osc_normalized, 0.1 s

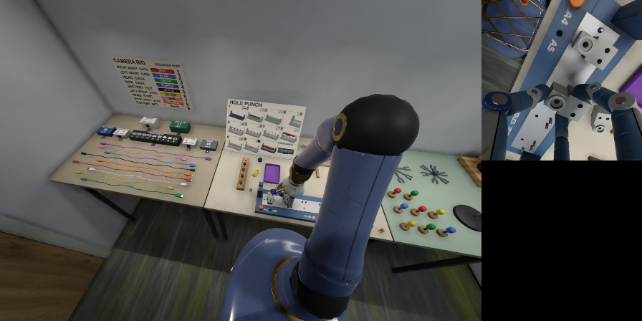R 383 19 86, -1 1 -100, 100 0 -1, 34, tips 0 -25 146, 21 13 146, -22 12 146. Base. Camera 15 164 790, 61 11 -79, 18 -98 0

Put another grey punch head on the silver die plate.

[-0.003, -0.007, -0.010, 0.000, 0.000, 0.000, 0.73, 0.000, 0.000, 0.000, 0.000, 0.000, 0.000, 0.000, 0.000, 0.000, 0.000, 0.000, 0.000]
